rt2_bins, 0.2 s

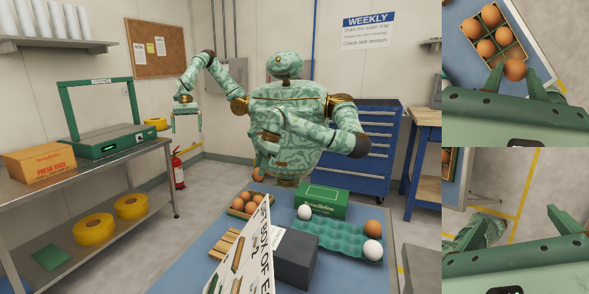R 436 -364 247, 30 15 -94, 43 -90 0, 110. L 492 -1 127, 21 -27 -94, -78 -63 1, 41. Base. Camera 1289 284 501, -83 -46 -31, -47 88 -6

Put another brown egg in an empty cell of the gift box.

0 128 128 128 128 128 128 0 139 114 113 128 128 128 165 128 128 128
